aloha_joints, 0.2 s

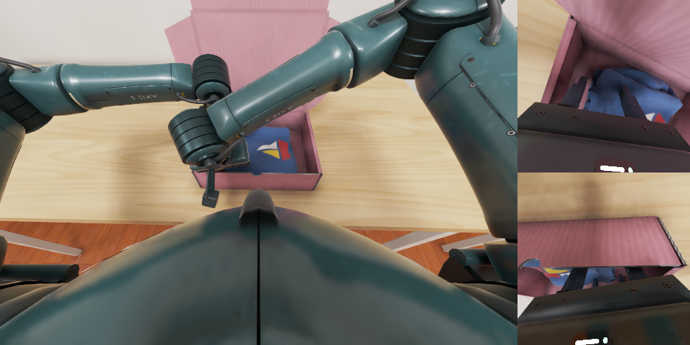R joints 105 -3 -105 110 -106 83 -73, 372 72 819, 47 -5 -88, -12 99 -12, 60. L joints 90 31 -93 110 -112 82 90, 481 75 819, 37 -3 -93, 14 -99 9, 60. Torso joints 250. Base. Head 0 55. Camera 102 0 1167, 57 0 -82, 0 -100 0
[1.577, 0.540, -1.619, 1.915, -1.951, 1.429, 1.570, 0.54, 1.840, -0.057, -1.838, 1.918, -1.852, 1.456, -1.278, 0.54, 0.250, 0.000, 0.000, 0.000, 0.000, 0.959]

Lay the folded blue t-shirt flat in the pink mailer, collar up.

[1.600, 0.539, -1.603, 1.918, -1.924, 1.455, 1.564, 0.54, 1.857, -0.044, -1.810, 1.930, -1.831, 1.462, -1.281, 0.54, 0.250, 0.000, 0.000, 0.000, 0.000, 0.959]
